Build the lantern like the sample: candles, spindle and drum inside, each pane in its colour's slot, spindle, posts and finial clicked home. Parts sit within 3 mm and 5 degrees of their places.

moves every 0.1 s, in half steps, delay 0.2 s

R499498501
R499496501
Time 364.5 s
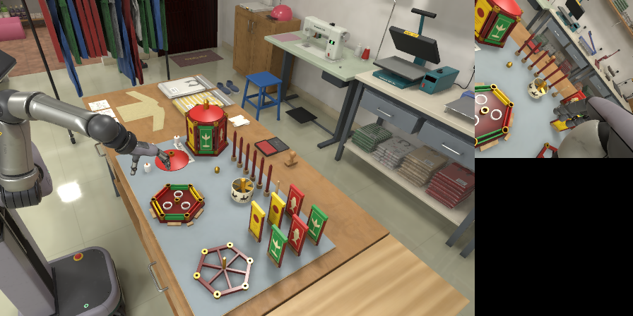C539 R438655424500600500588500547081t513490603i518589604m503590605r489590602e349612434

R499486501e500488500
R499472501e500474500
R497456503e500458500
R498444504e500450500
R498434504e500446500
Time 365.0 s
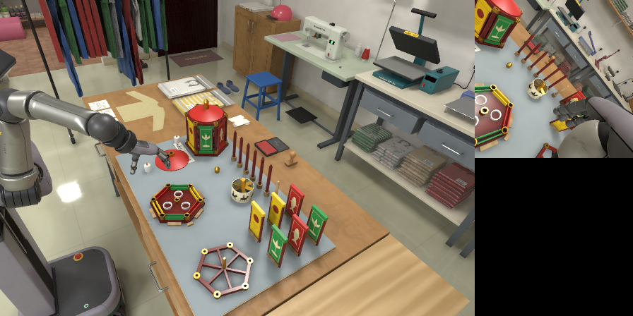C539 R438653424500600500588500547081t513490603i518589604m503590605r489590602e349611434

R500436503e500444500
R499438501e500444500
R499442501e500444500
R499442501e500444500
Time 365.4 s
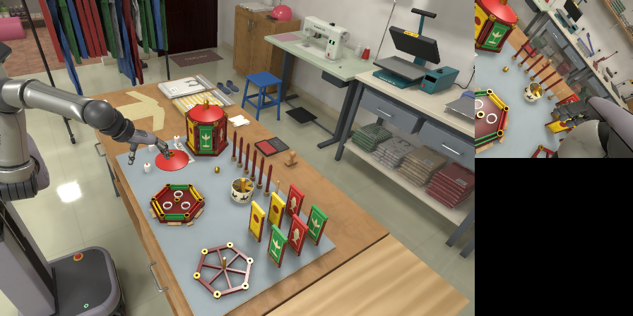C539 R438644424500600500588500547081t513490603i518589604m503590605r489590602e349602434

R499442501e500444500
R499442501e500444500
R499446501e500444500
R499444501e500444500
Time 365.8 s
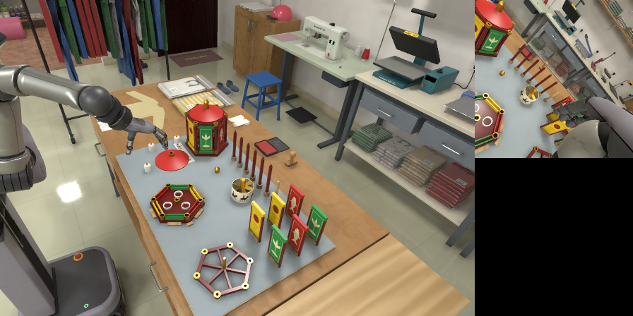C539 R438635424500600500588500547081t513490603i518589604m503590605r489590602e349593434

R499444501e500444500
R497442503e500444500
R497444503e500444500
R497444503e500444500
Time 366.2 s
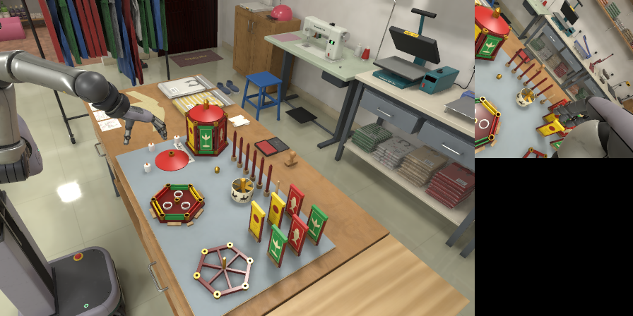C539 R439626424500600500588500547081t513490603i518589604m503590605r489590602e349584434

R499446501e500444500
R499452501e500444500
R499464501e500452500
hold
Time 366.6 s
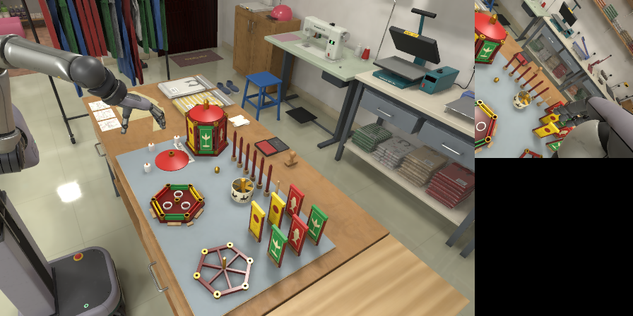C539 R438617424500600500588500547081t513490603i518589604m503590605r489590602e349575434

hold
R498496504
hold
hold
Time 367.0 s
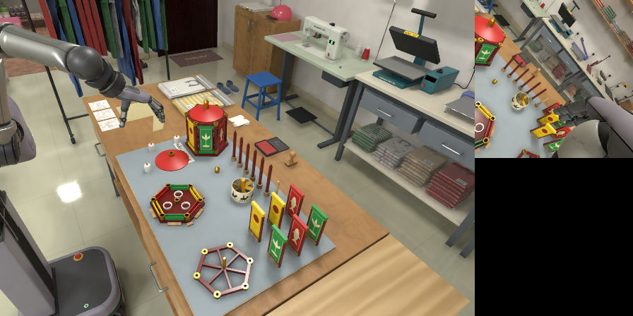C539 R438613424500600500588500547081t513490603i518589604m503590605r489590602e349569434

hold
Ri501500500r500493501
Rm501500500r500468497
Ri502500500m502500500r501447476
Rr502453458
Rr502474460
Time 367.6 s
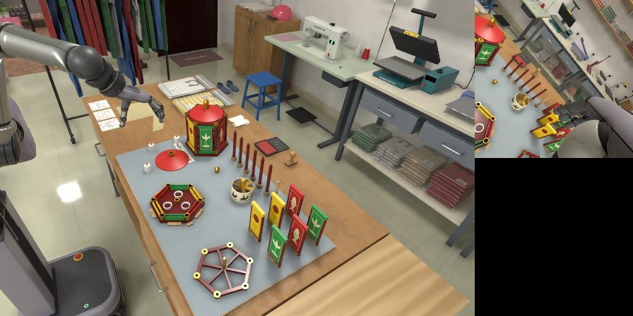C539 R438613424500600500588500547081t513490603i518589604m503590605r489580603e349569434

hold
hold
R499498501r500500495
Re503502509
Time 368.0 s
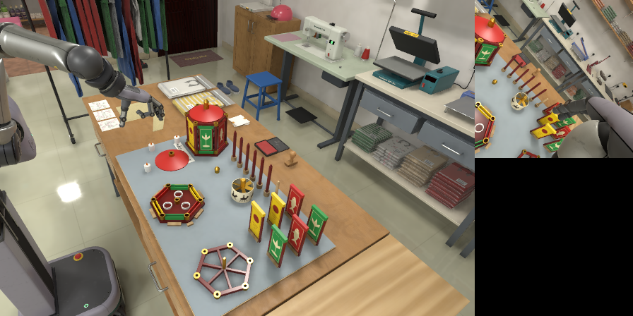C539 R438613424500600500588500547081t513490603i520589604m505590605r492533561e349569434

Re510508526
Re517514542
Re518516546
hold
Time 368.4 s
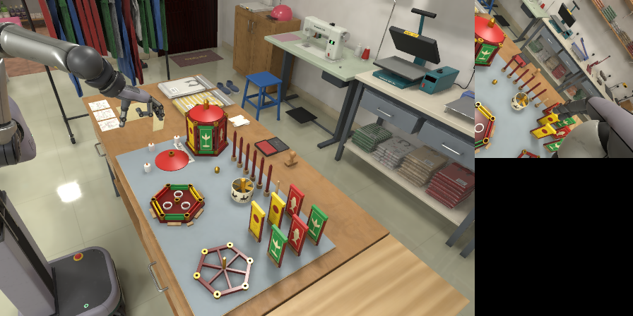C539 R438613424500600500588500547081t513489603i520589604m505590605r492533556e349570435

hold
hold
hold
hold
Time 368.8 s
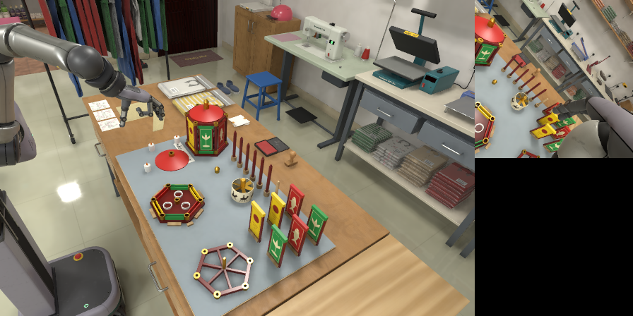C539 R439612424500600500588500547081t513489603i520589604m505590605r492533556e352572441

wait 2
B499498504
B498496511
B496493518
B494490525
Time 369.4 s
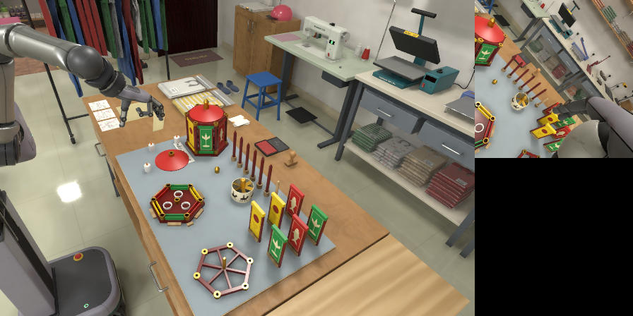C539 R439612425500600500588500548081t513489603i520589604m505590605r492533556e352572441

B492486531
B491484538
B491482544
B490479550
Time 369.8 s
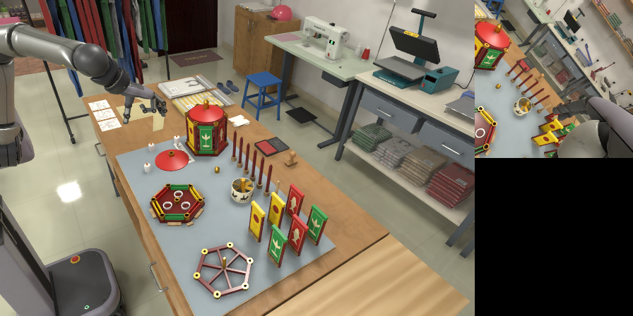C539 R440612429500600500585500553081t513489603i520589604m505590605r492533556e352572440

B488476556
B487474561
B486473566
B485471570
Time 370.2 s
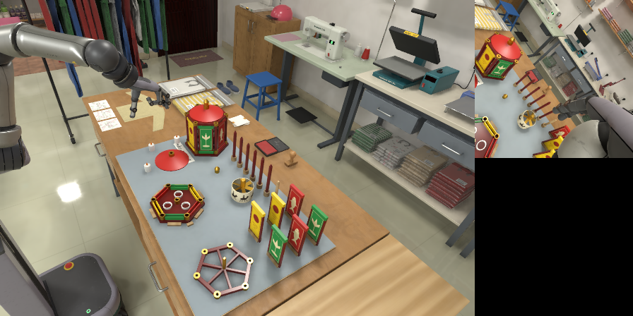C539 R441612439500600500576500565081t513489603i520589604m505590605r492533556e353572437

B484469574
B484467578
B483465581
B483464584
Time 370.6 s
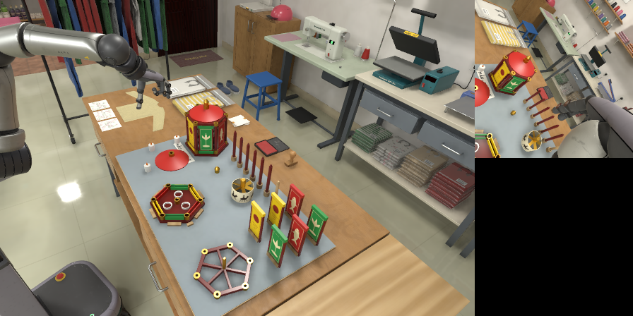C539 R440612453500600500562500579081t513489603i520589604m505590605r492533556e354572434

B483463586
B482463588
B482463588
B482463589
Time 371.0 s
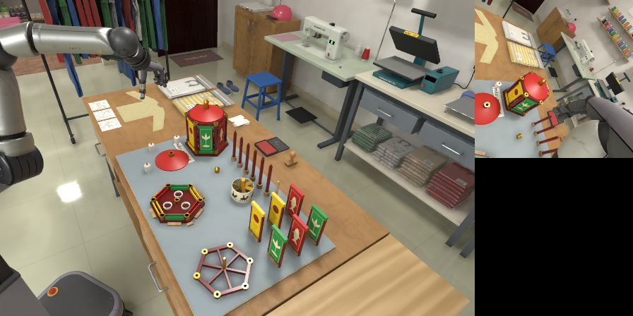C539 R436612470500600500541500591081t513489603i520589604m505590605r492533556e358572430

B482462589
B482462588
B482463587
B483464585
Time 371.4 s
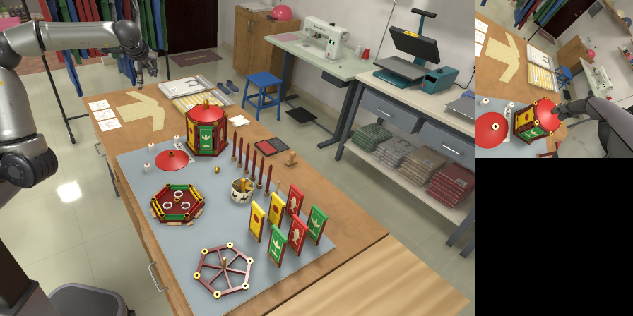C539 R427612486500600500517500599081t513489603i520589604m505590605r492533556e361572427

B483465583
B484466580
B484468577
B485469573
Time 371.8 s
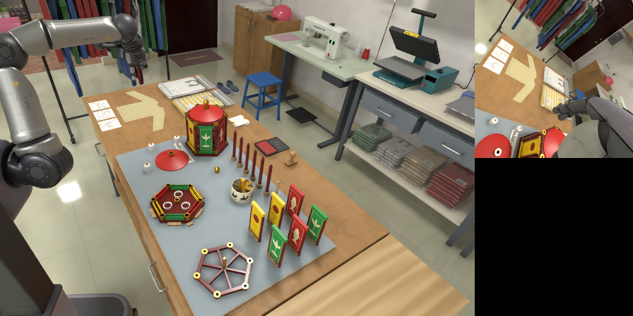C539 R416612498500600500492500600081t513489603i520589604m505590605r492533556e366572426

B486471569
B487473564
B487476559
B488478553
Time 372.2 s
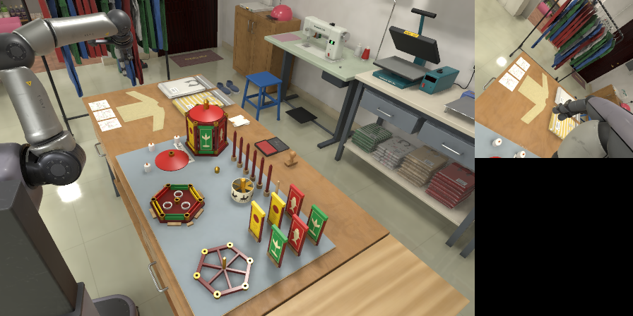C539 R403612507500600500471500596081t513489603i520589604m505590605r492533556e370572425

B489480547
B491482541
B492485536
B494488529
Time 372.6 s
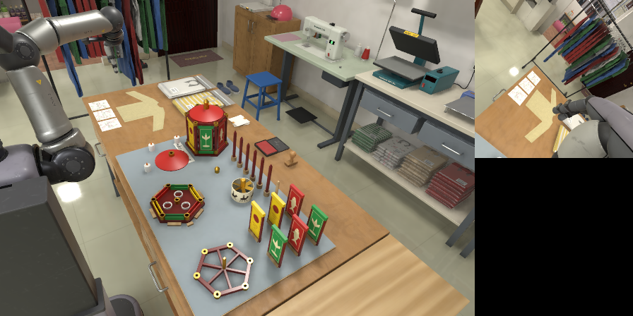C539 R393612511500600500456500590081t513489603i520589604m505590605r492533556e373572425

B495491522
B497494515
B498497508
hold
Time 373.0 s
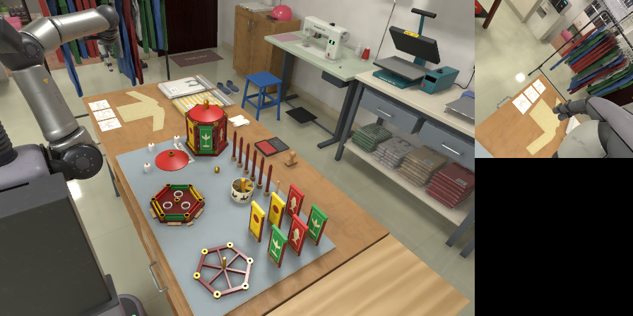C539 R387612513500600500448500586081t513489603i520589604m505590605r492533556e374572426

hold
hold
R500500500
R507506502500506497500
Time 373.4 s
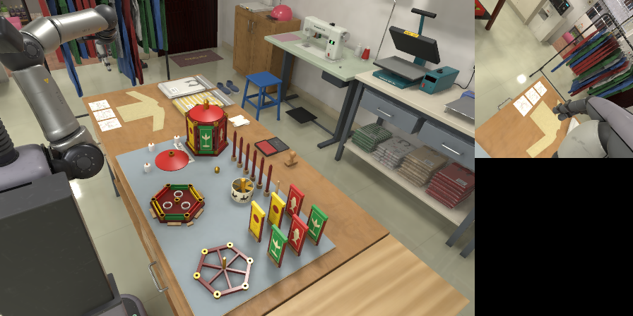C539 R386612513500600500447500585081t513489603i520589604m505590605r492533556e375572426

R521516508497514491500e500502506
R538528514496524484500e500502511
R560540521495534477500e502504520
R581550528497544470500e502506526
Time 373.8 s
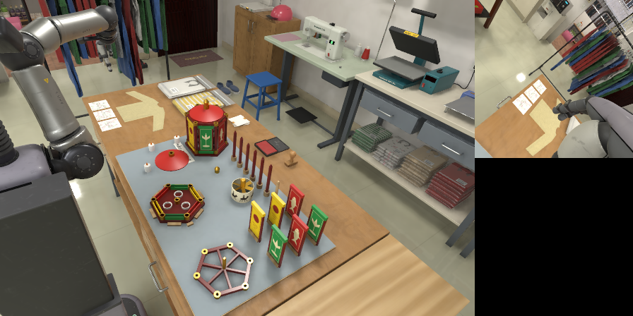C539 R387613514501600500449501586081t513489603i520589604m505590605r492533556e374572426

R602558533498552463500e502508531
R619560537504556455500e502510537
R630556540512556448500e501512542
R637548544520550443500e500516547
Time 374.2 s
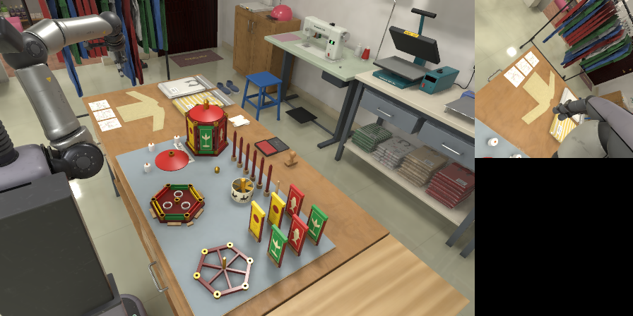C539 R399621518515599495470509595081t513489603i520589604m505590605r492533556e375573430

R634538550529542440500e500518550
R624530560537528440500e501522554
R602526569543510443500e502526555
R571528576546490452500e502528558
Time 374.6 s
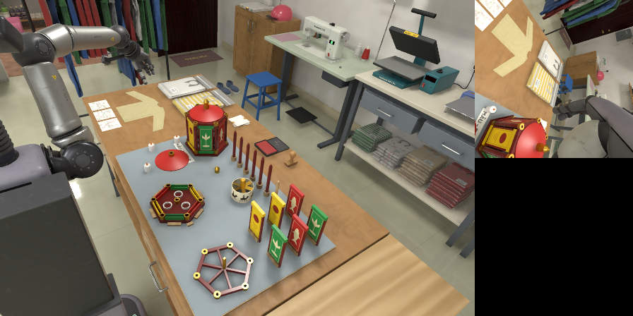C539 R422629525541591495501505600081t513489603i520589604m505590605r492533556e375575437

R534536580545470463500e502532558
R494550582539450480500e504534560
R458568575527436497500e506536560
R426584561514424515500e511538558
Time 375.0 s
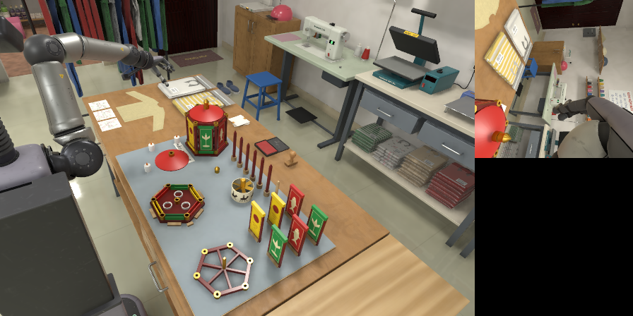C539 R437633537565575514501481598081t513489603i520589604m505590605r492533556e376579446

R402592542498420530500e515538554
R392592525484418539500e519538553
R391582506470422544500e524538549
R401568494460430542500e527536546
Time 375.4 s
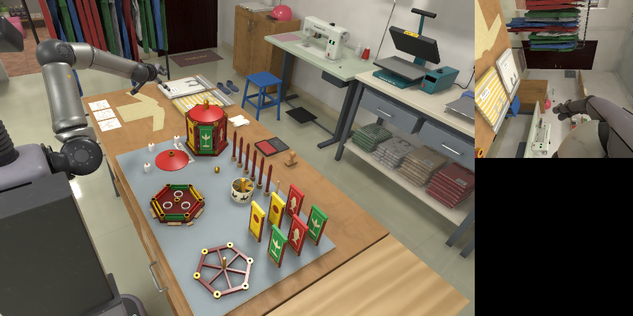C539 R428645550552573545466469589081t513489603i520589604m505590605r492533556e377585455

R419552483452438537500e530534541
R439536478449448528500e530532538
R458524473450456519500
R477514469450466511500
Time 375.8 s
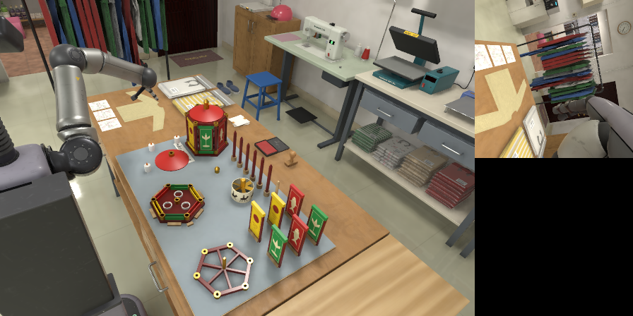C539 R410658551514589543439473575081t513489603i520589604m505590605r492533556e381591463

R493510469453474505500
R500506470459480500500e523520519
R505504473465486497500e521516516
R508500479473490498500e517512512
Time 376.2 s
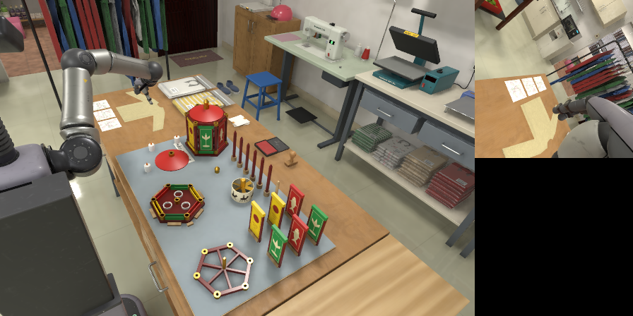C539 R405662546499598519426487566081t513489603i520589604m505590605r492533556e385595468

R506498486482494498500e511510509
R503498492490498498500e507504504
hold
hold
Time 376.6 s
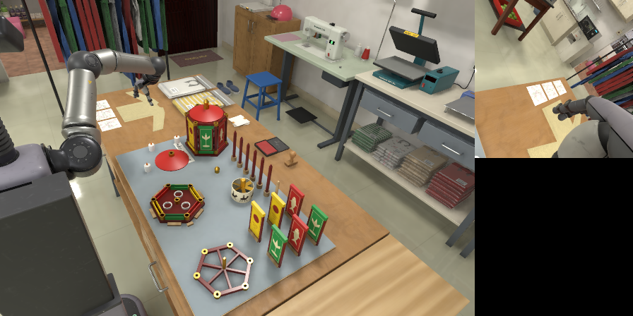C539 R406663542499600502421499561081t513489603i520589604m505590605r492533556e388597470

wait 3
R499498496
hold
hold
R497496497
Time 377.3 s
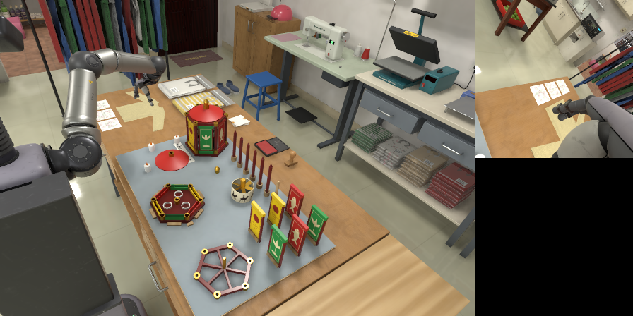C539 R406663541500600500421500561081t513489603i520589604m505590605r492533556e388597470

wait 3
R499522499t500507501i500490501m500493500
R499552499t500512501i500485501m500488500
R500596497t500512501m500488500
R497628497t500512500i500489500m500488500
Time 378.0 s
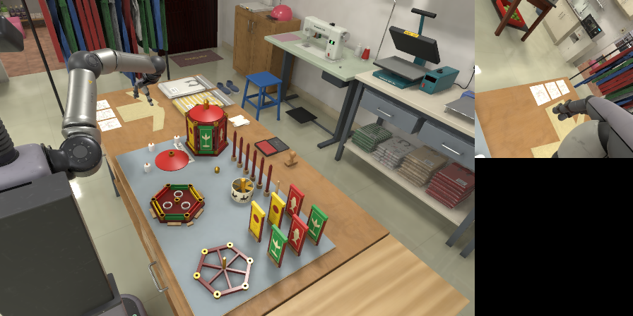C539 R405663541500600500421500561081t513491604i520587605m505588605r492533556e388597470

R499652496t500512500i500489500m500488500
R499662496t500511500i500495500m500488500
R500662497t500506500i500495500m500495500
R500654497501500499500t500504500m500496500
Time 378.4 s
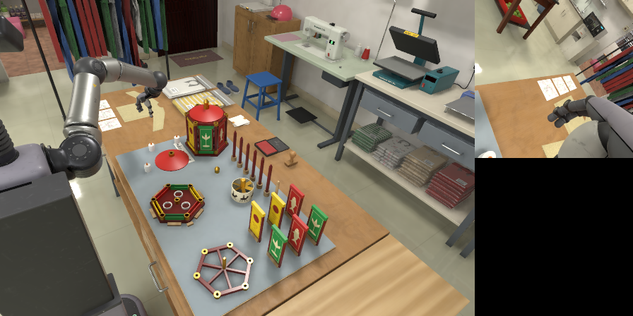C539 R405681541500600499421500561053t513506605i520570606m505573605r492533556e389605474

R500628497t501512498i500492499m500494498r500501499
R499596496t500502500i500499500m500498500
R497556497t501514498i499493499m500493499r500500499
Rt499495501i500503500m500502501
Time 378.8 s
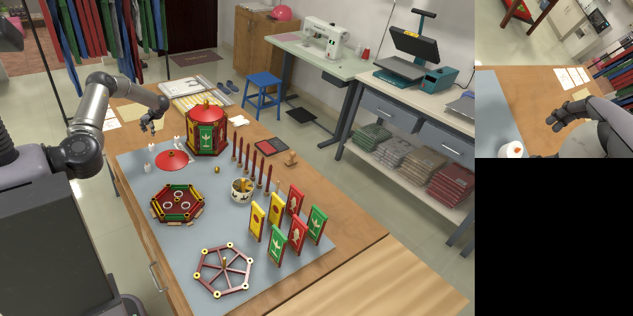C539 R406706541500600499421500561038t513514604i520565605m505565605r492534556e392619480

hold
R500500497r500500501
hold
R500498497
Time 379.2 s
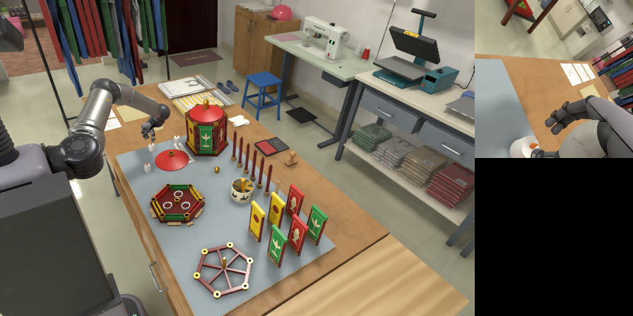C539 R405714541500600500421500561034t513517604i519563605m505563605r492534555e392624481

R499508499
R501528499501500501500
R501544499t501506500i500496500m500495500
R503550500
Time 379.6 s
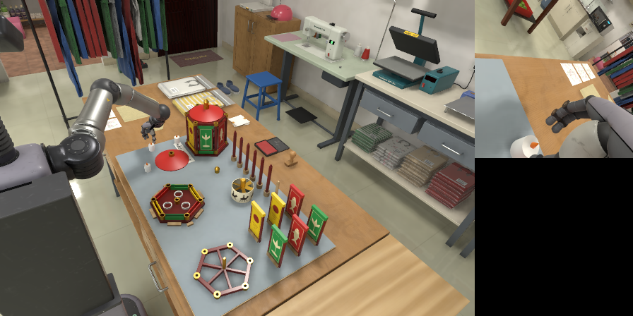C539 R405714541500600500421500561039t512513605i520565605m505565605r492534556e393624482

R500540500t500506500i500496500m500495500
R499524499t500506500i500496501m500495500
Rt500505500i500496501m500495500
Rt500505500i500495500m500495500
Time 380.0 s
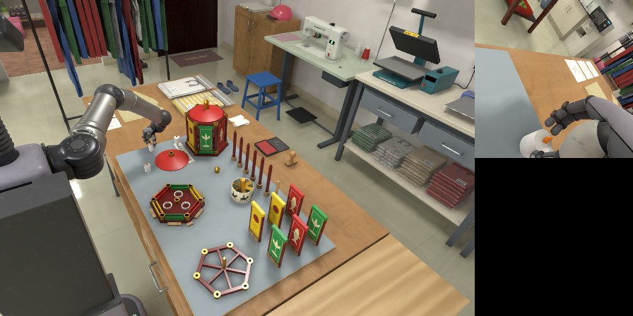C539 R406721541500600500421500561030t513518605i520561605m505560605r492534556e394630482

Rt500505500i500493500m500495500
Rt500501500i500497500m500499500
Rt501508498i500496499m500497499r500500499
Rt501515495i499494497m500495497r500500497
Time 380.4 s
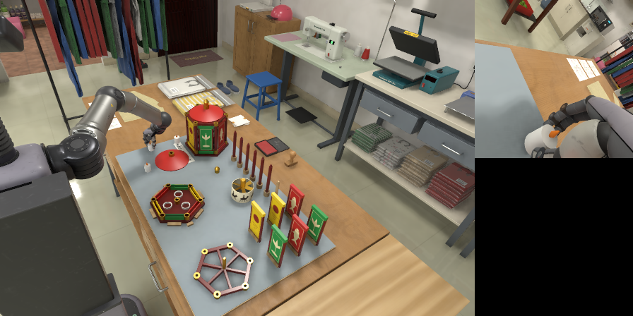C539 R406723541500600500421499561022t513522605i520557606m505556606r492534556e395631483

Rt502520493i499492497m500493496
Rt502518494i499491497m500493497
R500494497i499490497m500492497r500500498
R500486497r500500498
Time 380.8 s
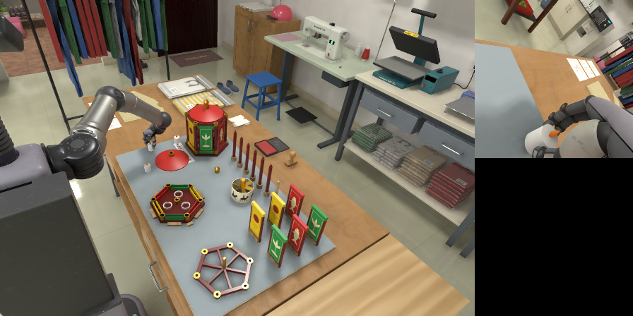C539 R406723541500600500421499561020t513523604i520557605m505555605r492534554e395631483

R502470493500498500500r500500498
R506450486500494500500
R520436462500484500500i498490498r500500498
R541430429500470500500e517430486
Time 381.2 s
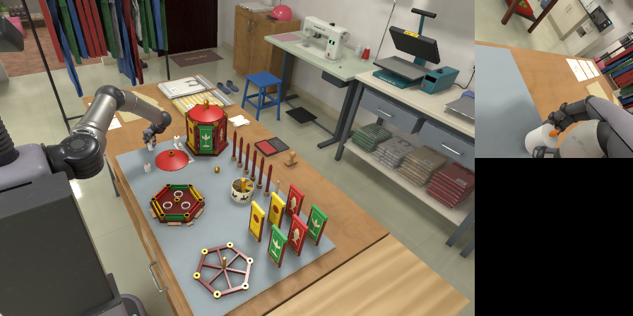C539 R406721541500600500421499561019t513524604i521556605m506555605r492534551e394630482

R559436396500456500500
R571448374500446500500r500501498
R577462363500440500500
R580472357500438500500
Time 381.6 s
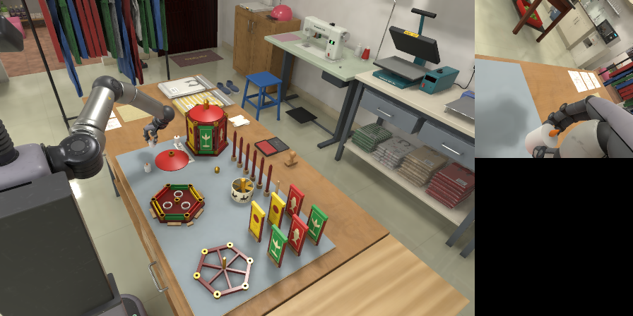C539 R411711533500600501413500550019t513524604i520556606m506555605r492534550e396620481

R581480356500436500500
R580486354499436501500r500501499e540488493
R580490354497436500500e540494493
R580492354497436500500
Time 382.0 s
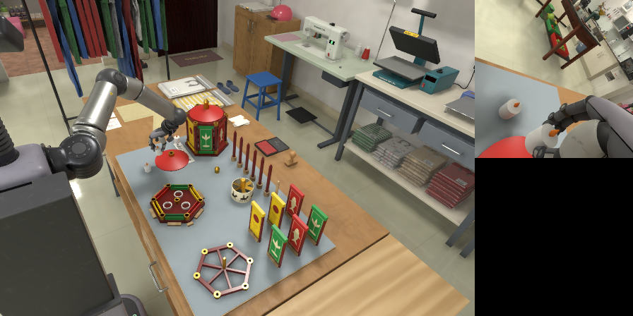C539 R423706511500600501402500519019t513524604i520556606m506555605r492535548e401614479

R582496353499436499500
R583498354499436499500
R583502354500436500500
R583508354497436500500
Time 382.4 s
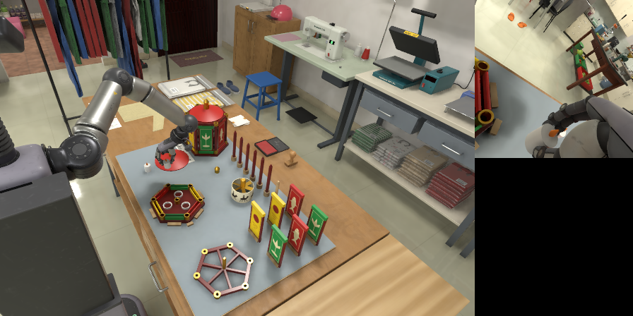C539 R436705488500600501401500484019t513524604i520556606m506555605r492536547e407613478

R580520360497438500500e547524497
R574534368497442500500
R560546392499452499500
R541552424500466500500
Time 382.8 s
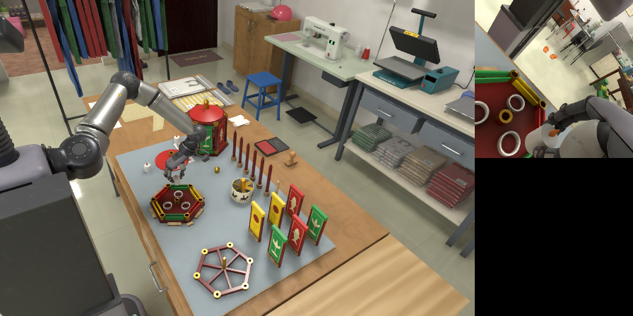C539 R450706465499600501412500452019t513524604i520556606m506555605r492536547e413615477

R523546457t503518495m499492498
hold
R503512492
R500502497
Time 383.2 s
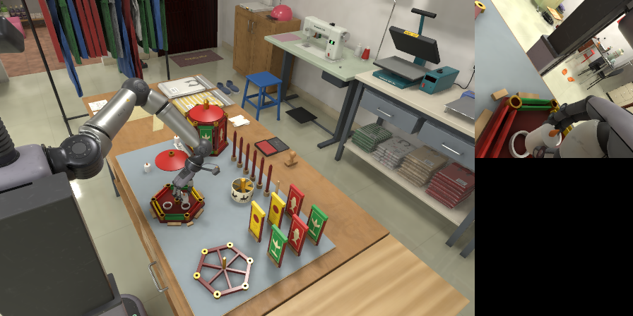C539 R458714451499600500425499434019t513524604i520556606m505555605r492536547e420620477

hold
Ri498489496m500494497
hold
hold
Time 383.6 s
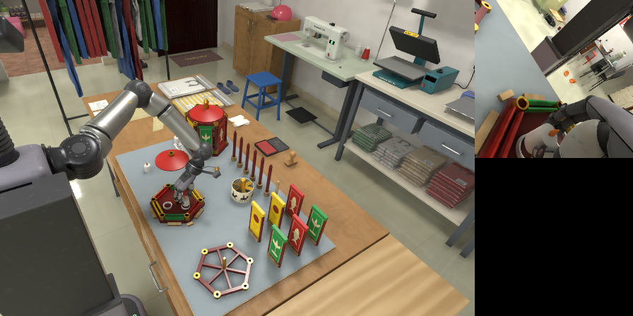C539 R458716450499600500426499433019t514524605i520557606m505554605r492536547e421622477

hold
R499500501
hold
hold
R499498499
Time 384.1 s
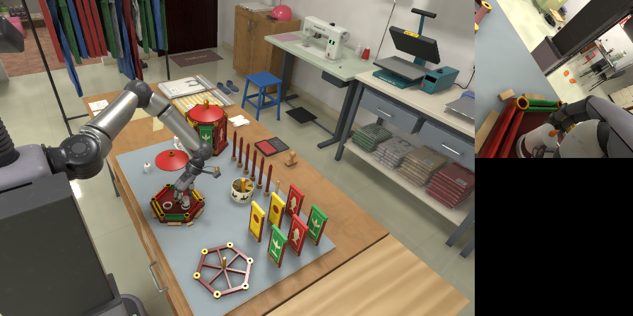C539 R458716450499600500426499433019t514524605i520556605m505553605r492536547e421622477

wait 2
R494500503494498500500
R491502508489498500500t501518494i498489497m500494498
R491510508487498501500
R494516505
R497524503
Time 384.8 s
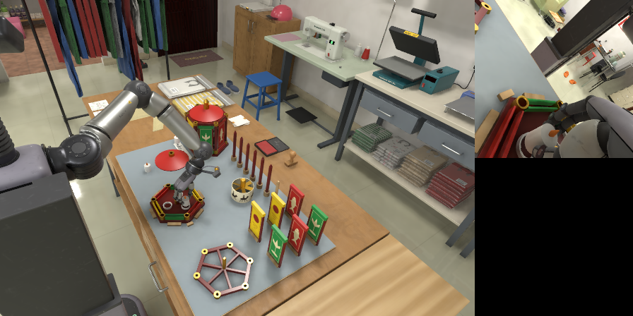C539 R458716451499600498426498433019t514524605i520556605m505553605r492536547e420622477

R499524499
R499518499
hold
hold
